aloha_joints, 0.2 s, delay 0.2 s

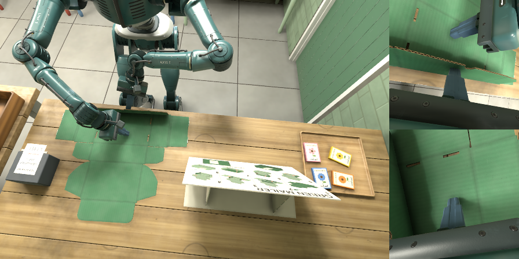R joints 77 13 -91 65 97 -68 -42, 525 16 18, -8 34 -94, 100 3 -7, 0. L joints 78 33 -98 124 41 -69 106, 420 22 63, 49 -30 -82, -1 -94 34, 0. Torso joints 335. Base. Camera 847 316 829, -40 -1 -91, -6 100 2
[1.365, 0.580, -1.714, 2.172, 0.708, -1.201, 1.845, 0.00, 1.347, 0.228, -1.591, 1.140, 1.692, -1.195, -0.741, 0.00, 0.335, 0.000, 0.000, 0.000]

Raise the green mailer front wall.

[1.343, 0.571, -1.715, 2.073, 0.706, -1.136, 1.789, 0.00, 1.338, 0.222, -1.594, 1.131, 1.696, -1.196, -0.747, 0.00, 0.334, 0.000, 0.000, 0.000]
